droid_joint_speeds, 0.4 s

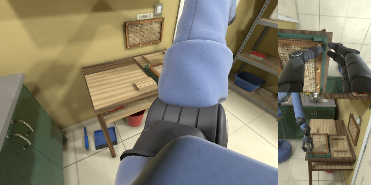R joints -15 126 -99 79 32 44 -36, 36 -1112 91, 1 -1 -100, -80 59 -1, 15, tips 0 -18 175, 15 19 178, -15 19 178. Torso joints 560. Base. Head -63 42. Camera 89 -82 583, 34 -66 -67, -89 -45 0

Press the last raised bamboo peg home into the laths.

[-0.01, -0.02, 0.01, 0.00, -0.01, -0.02, -0.01, 0.88, 0.000, -0.003, 0.003, 0.000, 0.000, 0.000, 0.000, 0.000, 0.000, 0.000, 0.000, 0.000, 0.000, 0.00, 0.00]
